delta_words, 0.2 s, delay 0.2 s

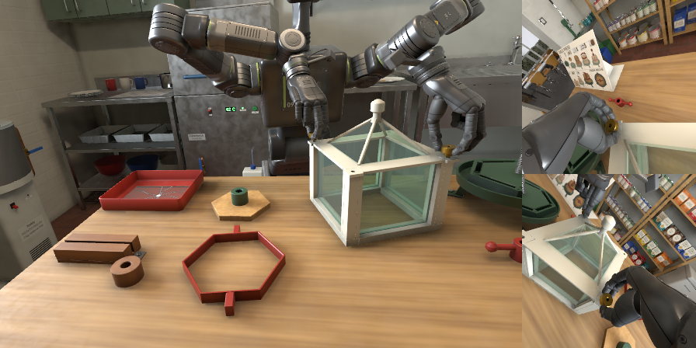R 117 211 732, 0 100 0, 29 0 -96, 19, tips 15 29 124, 24 63 126, 6 63 125, -10 41 62, -21 40 56. L 357 211 572, 0 100 1, -65 -1 76, 19, tips 16 -29 124, 24 -63 125, 6 -63 125, -10 -40 61, -21 -40 55. Base. Camera 399, -3 39 92, 100 7 0

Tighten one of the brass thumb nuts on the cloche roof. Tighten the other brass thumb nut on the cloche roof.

R right 1 cw 44 close 15t502514496i499492498m500493496r500500497l500500497 L right 2 down 1 cw 46 close 15t500486496i499507498m500505497r500499496l500500498 B500500500
